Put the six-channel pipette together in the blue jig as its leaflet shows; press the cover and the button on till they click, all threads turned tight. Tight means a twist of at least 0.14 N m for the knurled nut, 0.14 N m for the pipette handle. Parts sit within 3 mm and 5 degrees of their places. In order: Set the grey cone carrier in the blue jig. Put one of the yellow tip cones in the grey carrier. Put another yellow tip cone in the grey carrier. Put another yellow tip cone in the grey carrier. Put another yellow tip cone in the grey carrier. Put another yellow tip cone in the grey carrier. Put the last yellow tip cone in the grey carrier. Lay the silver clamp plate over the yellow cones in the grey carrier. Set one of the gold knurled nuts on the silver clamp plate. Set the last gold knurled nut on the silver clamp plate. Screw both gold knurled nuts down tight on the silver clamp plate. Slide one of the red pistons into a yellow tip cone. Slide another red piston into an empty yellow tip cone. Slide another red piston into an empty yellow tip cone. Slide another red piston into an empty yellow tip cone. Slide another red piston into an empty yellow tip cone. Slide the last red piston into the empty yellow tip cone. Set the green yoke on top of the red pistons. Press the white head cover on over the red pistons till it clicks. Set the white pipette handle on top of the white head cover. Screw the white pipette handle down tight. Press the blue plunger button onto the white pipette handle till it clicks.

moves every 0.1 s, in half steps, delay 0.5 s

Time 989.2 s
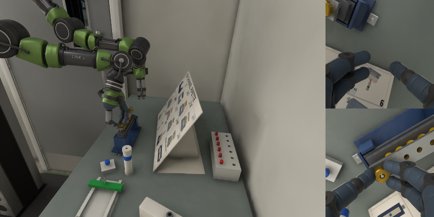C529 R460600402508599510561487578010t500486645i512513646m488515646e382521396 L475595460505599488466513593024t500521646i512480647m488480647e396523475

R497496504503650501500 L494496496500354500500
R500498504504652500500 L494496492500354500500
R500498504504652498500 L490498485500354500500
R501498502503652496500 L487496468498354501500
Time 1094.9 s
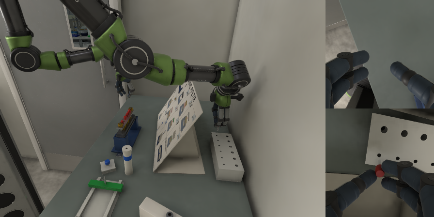C529 R561601410502600497516497401005t500488645i512511646m488509646e479529372 L453604481501599516585508448026t500522645i512479647m488479647e358548446

R454428518493422436500
R454444516486426438500
R452456515478430441500
R450464514473434444500
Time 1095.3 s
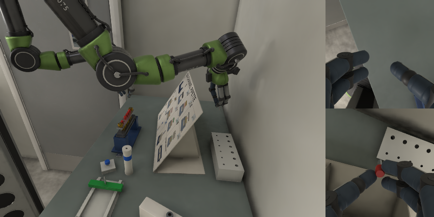C529 R557577413523597509536500407005t500488645i512511646m488509646e468536369 L452604481501599516585508448026t500522645i512479647m488479647e357548446

R451470512468438446500
R449476512464440447500
R447480511459440447500
R444484510453440447500
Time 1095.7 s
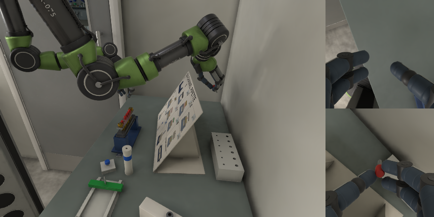C529 R551564416550583524569478431005t500488645i512511646m488509646e457542367 L452604481501599516585508448026t500522645i512479647m488479647e358548446

R442488509446440449500
R437492510440438449500
R433496508434436451500
R430500507429434454500
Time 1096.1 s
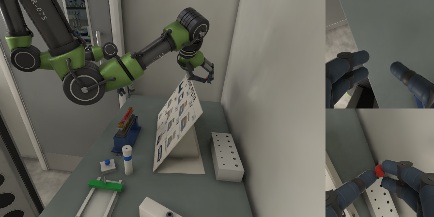C529 R543558419564569532576445466005t500488645i512511646m488509646e447545366 L452604481501599516585508448026t500522645i512479647m488479647e358548446

R426504506426434457500
R423510502422432462500
R421514502419430465500
R422518500419428471500
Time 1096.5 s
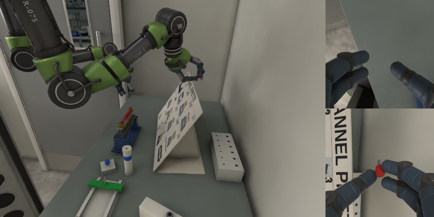C529 R534556421571559537560421510005t500488645i512511646m488509646e437547365 L452604481501599516585508448026t500522645i512479647m488479647e358548446

R420522499419428476500
R420526497420426480500
R417532494421424485500
R418536492423420490500
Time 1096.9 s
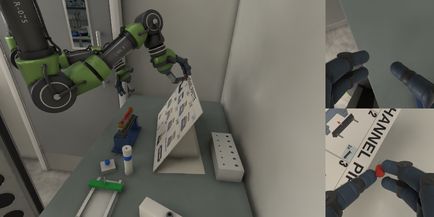C529 R523557422571557541526425560005t500488645i512511646m488509646e427548360 L452604481501599516585508448026t500522645i512479647m488479647e358548446

R414540491425418495500
R412544490427414502500
R411548488432412506500
R410554485434410513500
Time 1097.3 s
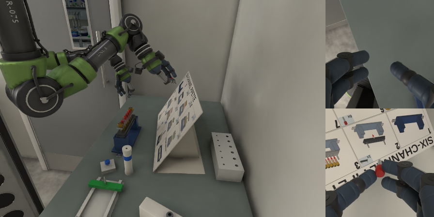C529 R510560422563566540485460590005t500488645i512511646m488509646e421548354 L452604481501599516585508448026t500522645i512479647m488479647e358548446

R408560484439410517500
R405568481443408522500
R401574480448410528500
R404574477455418531500
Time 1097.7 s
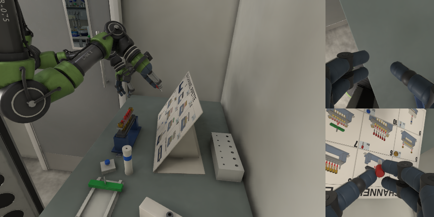C529 R495567421548581534442500582005t500488645i512511646m488509646e417547345 L452604481501599516585508448026t500522645i512479647m488479647e358548446

R411572477464432530500
R431562480475456523500
R454548486486476516500
R475528491
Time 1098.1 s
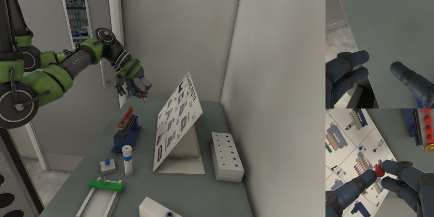C529 R480577419526594521409516539005t500488645i512511646m488509646e415545337 L452604481501599516585508448026t500522645i512479647m488479647e358548446

hold
R494502498499500502500
hold
R498498499
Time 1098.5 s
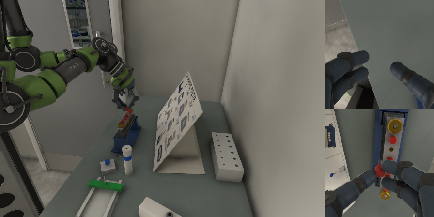C529 R465589415504600505400504496005t500488645i512511646m488509646e414544332 L452604481501599516585508448026t500522645i512479647m488479647e358548446

hold
R499500497
R499502497502500501500
R499506497
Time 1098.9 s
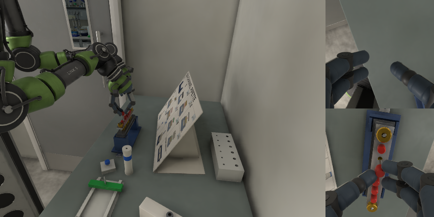C529 R462593414500600502400501492005t500488645i512511646m488509646e414544331 L452604481501599516585508448026t500522645i512479647m488479647e358548446

R499510497
R500516500
R498524499
R498530499
R498534499
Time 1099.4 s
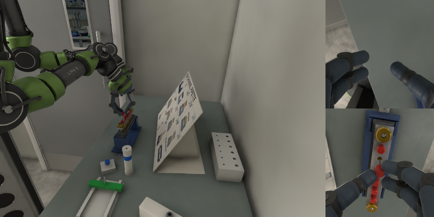C529 R462593414500600502400500492005t500488645i512511646m488509646e414544331 L452604481501599516585508448026t500522645i512479647m488479647e358548446

R498530499
hold
hold
hold
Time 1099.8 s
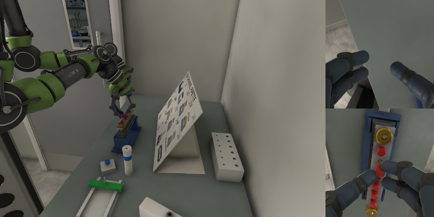C529 R462596414500600503400500492005t500488645i512511646m488509646e414544331 L452604481501599516585508448026t500522645i512479647m488479647e358548446

hold
hold
R499500497
R499502497
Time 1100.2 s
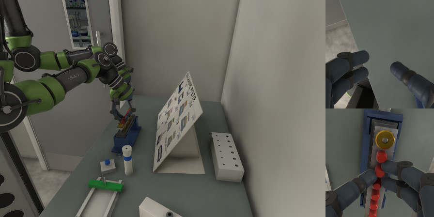C529 R462601414500600503400500492005t500488645i512511646m488509646e414544331 L452604481501599516585508448026t500522645i512479647m488479647e358548446

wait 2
R499502497i500498500 L478498484
Rt500501500i500499500 L456498468
Rt500499500i500501500m500501500 L423500443
R499500497t500497500i500502500m500502500 L404500430
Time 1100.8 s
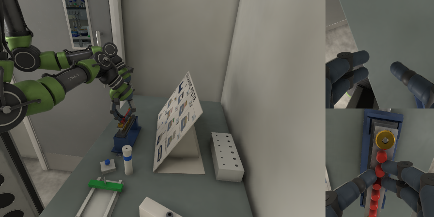C529 R462601414500600503400500492005t500488645i512511646m488509646e413544330 L452604481501599516585508448026t500522645i512479647m488479647e358548446

R499494497t500496500i500504500m500504500 L403500427
R499488497t500495500i500505500m500505500 L419498440
R499472497500502500500t500490500i500511500m500512500 L449498463
R503456497500506500500m500511501 L476500483
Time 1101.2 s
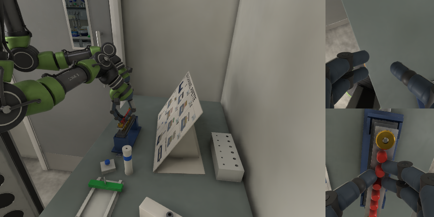C529 R462601414500600503400500492005t500488645i512511646m488509646e413544330 L450604479501599516585508448026t500522645i512479647m488479647e355548445

R515444486499524502500
R528438474499542502500
R537440462499552502500m500502500
R537448460499550502500
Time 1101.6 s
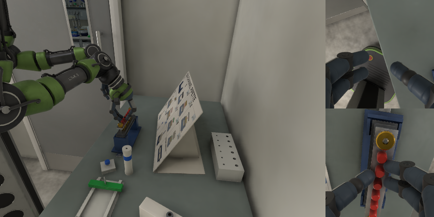C529 R462600413500600503400500492012t500484645i512514646m488512646e413544330 L435604468501599517585508448026t500522645i512479647m488479647e338546439

R528466469500536500500m500501500 L498498499
hold
hold
hold
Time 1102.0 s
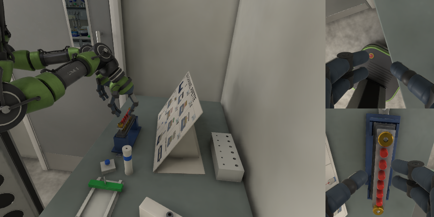C529 R464592412499600503400499503029t500476645i512523646m488522646e413544332 L432604466501599517585508448026t500522645i512479647m488479647e335545438

hold
hold
hold
B499501496
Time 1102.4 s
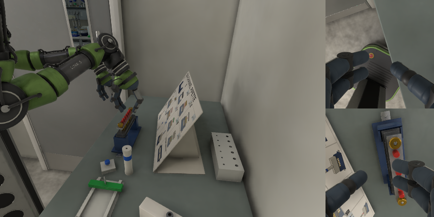C529 R469586406499600503403498526030t500476645i512523646m488523646e411545335 L432604466501599516585508448026t500522645i512479647m488479647e335545438

B496506485
B491513469
B487519453
B484524440
B482528431
B480531427
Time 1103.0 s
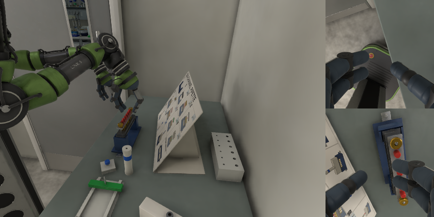C529 R469586406499600503404499526030t500476645i512523646m488523646e411545335 L432604466501599516585508447026t500522645i512479647m488479647e335545438

B480531427
B482529430
B484525438
R502500500 B487520450
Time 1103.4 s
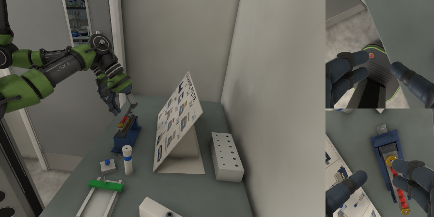C529 R463586397500600503407499538030t500476645i512523646m488523646e397545334 L434604461503599516578508438026t500522645i512479647m488479647e333545446

B491513466
B496507482
hold
hold
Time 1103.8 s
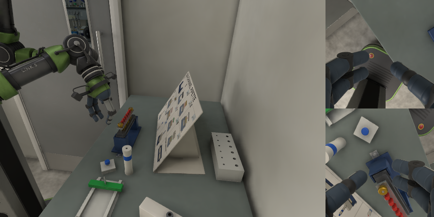C529 R449585385501600503417499556030t500476645i512523646m488523646e371545337 L433603454506599515563508423026t500522645i512479647m488479647e332545459

hold
hold
hold
R501510486500512500500
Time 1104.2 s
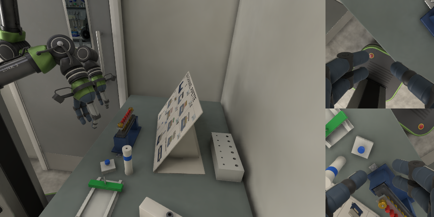C529 R440585381501600503424499564030t500476645i512523646m488523646e359545340 L432603450508599514555508417026t500522645i512479647m488479647e333545466

R509524469500526500500
R519540446500550502500
R525552431500570502500
R528558421500588502500
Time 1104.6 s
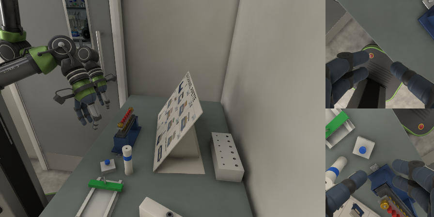C529 R442586380501600503424499564030t500476645i512523646m488523646e359545340 L433604450508599515555508417026t500522645i512479647m488479647e333545466

R528562417500596502500
R528562417500598502500
R526560419500592504500
R523552429498576502500
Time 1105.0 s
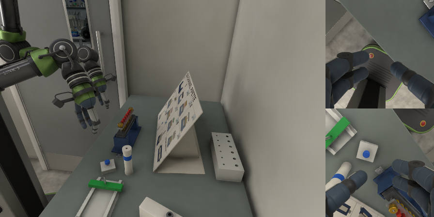C529 R442589376501600503432498573030t500476645i512523646m488523646e358545341 L433604450508599514555508417026t500522645i512479647m488479647e333545466

R518542442498554502500
R510526463498532500500
hold
hold
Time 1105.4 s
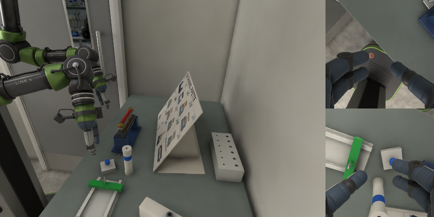C529 R447599363501600504477496597030t500476645i512523646m488523646e362546349 L433604450508599514555508417026t500522645i512479647m488479647e333545466

R498500500500500500500
hold
hold
R514512499
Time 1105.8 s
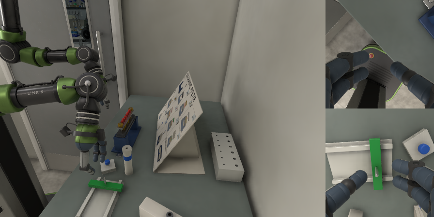C529 R451607352501600503514497599030t500476645i512523646m488523646e368548353 L433604450508599514555508417026t500522645i512479647m488479647e333545466

R526526497
R532538495
R526544495
R516556496500498500500
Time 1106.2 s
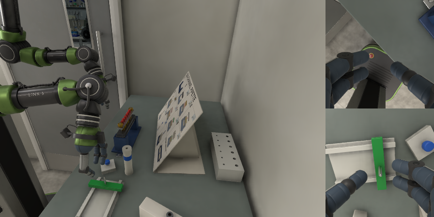C529 R451607352501600503516497599030t500476645i512523646m488523646e369548353 L433604450508599514555508417026t500522645i512479647m488479647e333545466

R506566499
R500570500
R496562500
R498540500
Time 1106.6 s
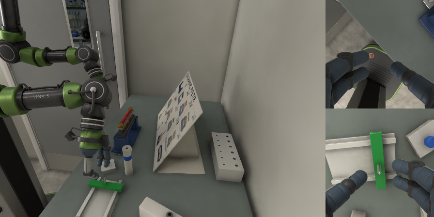C529 R454611351500600503516497599030t500476645i512523646m488523646e372548354 L433604450508599514555508417026t500522645i512479647m488479647e333545466

hold
hold
hold
hold
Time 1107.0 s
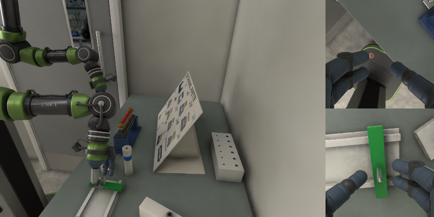C529 R457621351500600503515497599030t500476645i512523646m488523646e375548354 L433604450508599514555508417026t500522645i512479647m488479647e333545466

Rt500504500i500496500m500496500
R496500498502502500500
Rt500504500i500496500m500496500
Rt500504500i500496500m500496500
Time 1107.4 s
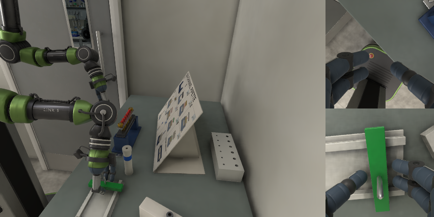C529 R457626351500600503515497599030t500476645i512523646m488523646e376548355 L433604450508599514555508417026t500522645i512479647m488479647e333545466

Rt500504500i500496500m500496500
Rt500504500i500496500m500496500
Rt500504500i500496500m500496500
Rt500501500i500499500m500499500
Rt500504498i500498499m500498499
Rt500507497i500495498m500495498
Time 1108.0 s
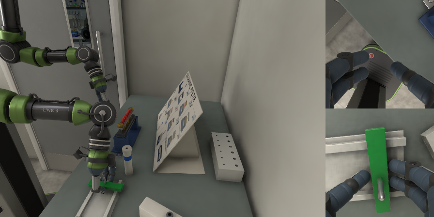C529 R456626351500600504516496599022t500480645i512519646m488519646e376548355 L433604450508599514555508417026t500522645i512479647m488479647e333545466

R498490502500498498500t500508497i500494498m500494498
R496474504500496498500
R485456515500488500500i500493498m500493498
R471446531500478500500
R449442555500464500500
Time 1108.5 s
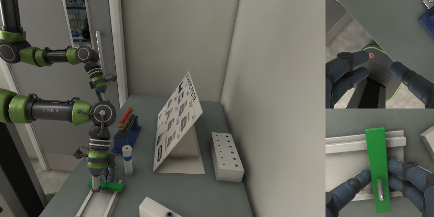C529 R456626351500600504516496599017t500483645i512517647m488517647e376548354 L433604450508599514555508417026t500522645i512479647m488479647e333545466

R429442579500448500500
R415442601500436500500
R415444613500426500500
R425444620502420500500
